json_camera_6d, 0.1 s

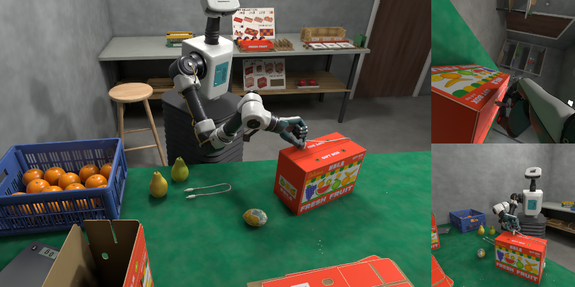R 312 7 1026, 72 68 -14, 54 -43 73, 0, tips 16 38 106, 18 59 108, 6 45 63, -10 43 56, -22 41 51. Base. Camera 781, 0 -84 -55
{"arm": {"position": [0.312, 0.007, 1.026], "rotation": [-0.435, 0.598, 0.673, 0.539, -0.426, 0.727], "gripper": 0.000, "thumb": [0.016, 0.038, 0.106], "index": [0.018, 0.059, 0.108], "middle": [0.006, 0.045, 0.063], "ring": [-0.010, 0.043, 0.056], "little": [-0.022, 0.041, 0.051]}, "base": [0.000, 0.000, 0.000]}

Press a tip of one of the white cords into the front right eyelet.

{"arm": {"position": [0.311, 0.013, 1.027], "rotation": [-0.441, 0.593, 0.673, 0.540, -0.424, 0.727], "gripper": 0.000, "thumb": [0.020, 0.055, 0.095], "index": [0.023, 0.042, 0.097], "middle": [0.006, 0.045, 0.064], "ring": [-0.010, 0.043, 0.056], "little": [-0.022, 0.041, 0.051]}, "base": [0.000, 0.000, 0.000]}
